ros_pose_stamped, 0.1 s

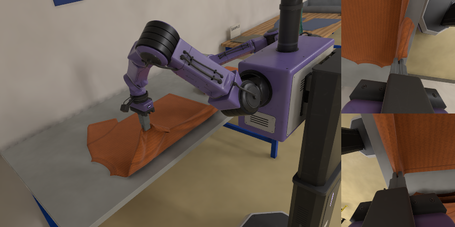R 479 -166 868, -16 0 -99, 99 3 -16, 3. L 453 333 984, 0 1 -100, -100 -3 0, 3. Base. Camera -321 838 1557, 67 -55 -50, -69 -71 -13
right_pose: {position: {x: 0.4785, y: -0.1657, z: 0.8676}, orientation: {x: -0.695, y: -0.715, z: 0.053, w: 0.057}}
right_gripper: {position: 0.0033}
left_pose: {position: {x: 0.4531, y: 0.3333, z: 0.9843}, orientation: {x: -0.717, y: 0.697, z: 0.004, w: 0.001}}
left_gripper: {position: 0.0032}
base: {forward: 0.0000, left: 0.0000, turn_left: 0.000}

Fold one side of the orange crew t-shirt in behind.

right_pose: {position: {x: 0.4875, y: -0.1658, z: 0.8675}, orientation: {x: -0.694, y: -0.714, z: 0.065, w: 0.065}}
right_gripper: {position: 0.0008}
left_pose: {position: {x: 0.4874, y: 0.3342, z: 0.9821}, orientation: {x: -0.714, y: 0.700, z: 0.000, w: 0.001}}
left_gripper: {position: 0.0000}
